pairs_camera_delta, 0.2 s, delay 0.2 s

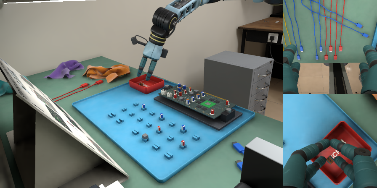R 10 -78 878, -33 83 46, 13 -44 89, 0, tips 19 -7 131, 19 8 131, -19 16 131, -19 -15 131. L 312 -38 276, 10 90 43, -58 -30 75, 112, tips 19 66 131, 19 -66 131, -19 -66 131, -19 66 131. Base. Camera 381, -9 -90 -43

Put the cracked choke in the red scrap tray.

R: position x=-2 y=+3 z=+6 rotation rx=+0.2 ry=-0.1 rz=+0.3 grip=+1 thumb thumb_x=+0 thumb_y=+1 thumb_z=-1 index index_x=+0 index_y=+0 index_z=-1 middle middle_x=+0 middle_y=-2 middle_z=-1 ring ring_x=+0 ring_y=+2 ring_z=-1 | L: position x=+0 y=+0 z=+0 | base forward=+0 left=+0 turn_left=+0.0
